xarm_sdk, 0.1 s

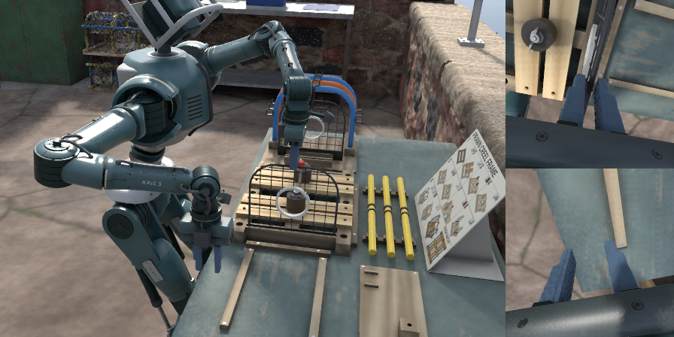R 264 -463 121, 2 0 -100, 100 -4 2, 34. L 421 -136 241, 0 0 -100, -2 -100 0, 12. Base. Camera 512 -1406 826, -14 89 -43, 99 17 2
right.set_servo_cartesian([263.6, -462.5, 120.6, 179.1, 0.1, 87.7])
right.set_gripper_position(262)
left.set_servo_cartesian([421.4, -136.5, 240.8, -180.0, -0.2, -1.4])
left.set_gripper_position(93)
base.move(0.0, 0.0, 0.0)

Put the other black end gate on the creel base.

right.set_servo_cartesian([263.5, -462.4, 120.9, 179.1, 0.1, 87.7])
left.set_servo_cartesian([421.8, -130.3, 271.6, -180.0, -0.2, -1.4])
base.move(0.0, -0.3, 0.0)
